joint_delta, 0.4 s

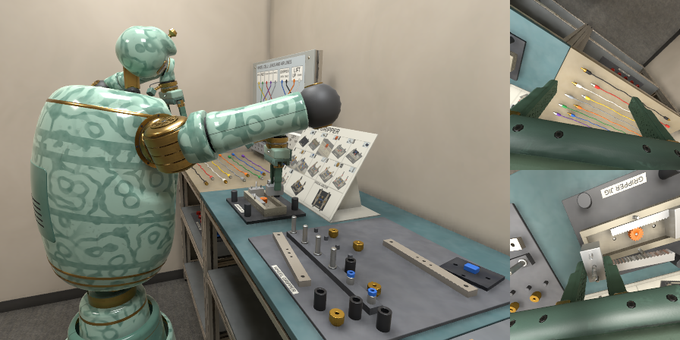R joints 123 43 -109 115 -107 96 -115, 457 -179 106, 0 0 -100, 44 90 0, 27. L joints 156 69 -107 127 158 -123 101, 379 299 273, 21 0 -98, -1 100 0, 110. Torso joints 251. Base. Camera -214 -864 388, 63 74 -24, 76 -65 0

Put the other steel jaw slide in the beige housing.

R488479498495494483463473 L501500500501501500501500
